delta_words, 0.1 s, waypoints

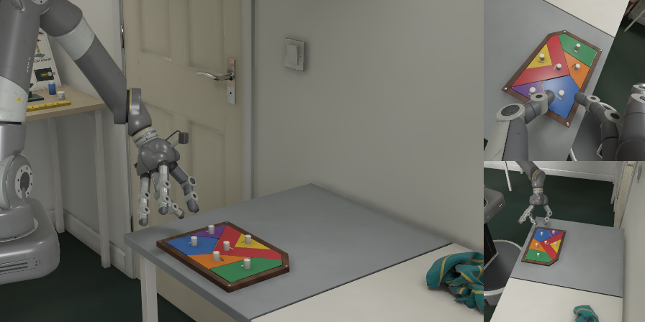R -137 708 1764, 50 79 -37, -47 -11 -88, 36, tips 0 -30 176, 30 121 160, 0 29 178, -30 124 157. Camera 812, 0 32 95, 100 0 0

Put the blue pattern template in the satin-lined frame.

R left 31 up 34 away 18 tipaway 0 open 14t500492500i500504496m500507500r500500500
